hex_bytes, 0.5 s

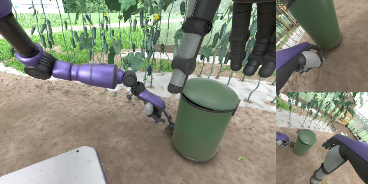R 158 107 268, 1 100 0, 88 -1 48, 168, tips 26 -19 216, 37 182 218, 7 183 219, -22 184 213, -49 181 180. L 99 633 676, -2 99 -10, -100 -3 -4, 0, tips 57 -137 166, 52 -195 211, 9 -70 112, -17 -66 103, -38 -66 96. Camera 688, 0 51 86, 100 0 0

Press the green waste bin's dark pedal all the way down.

8008018008008008000008008008008008008008008008008008008008008008007D8880946800800800FFF800800800800800800800800800800800800800800800
